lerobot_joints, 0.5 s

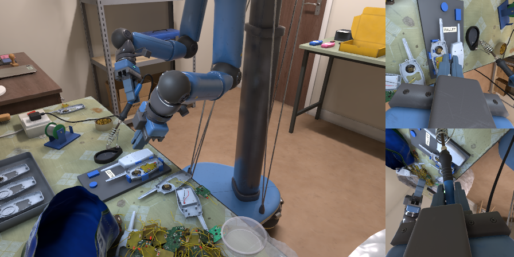R joints -36 9 101 37 -90 63, 381 168 184, -13 65 -75, -38 -73 -57, 21. L joints 53 -8 116 35 -104 -24, 362 389 141, 46 -31 -83, 22 -87 45, 6. Torso joints 663. Base. Camera 301 1057 552, -12 -87 -49, -99 14 0
{"right_j1.pos": -35.9, "right_j2.pos": 9.5, "right_j3.pos": 101.0, "right_j4.pos": 37.0, "right_j5.pos": -90.1, "right_j6.pos": 62.8, "right_grip.pos": 23, "left_j1.pos": 53.4, "left_j2.pos": -7.6, "left_j3.pos": 116.0, "left_j4.pos": 34.7, "left_j5.pos": -103.8, "left_j6.pos": -23.8, "left_grip.pos": 7, "t1.pos": 662.5, "forward.pos": 0.0, "left.pos": 0.0, "turn_left.pos": 0.0}

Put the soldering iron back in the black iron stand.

{"right_j1.pos": -35.8, "right_j2.pos": 12.2, "right_j3.pos": 91.9, "right_j4.pos": 36.7, "right_j5.pos": -84.5, "right_j6.pos": 59.0, "right_grip.pos": 15, "left_j1.pos": 53.4, "left_j2.pos": -7.6, "left_j3.pos": 116.0, "left_j4.pos": 34.8, "left_j5.pos": -103.8, "left_j6.pos": -23.9, "left_grip.pos": 9, "t1.pos": 662.6, "forward.pos": -0.1, "left.pos": -0.1, "turn_left.pos": 0.0}
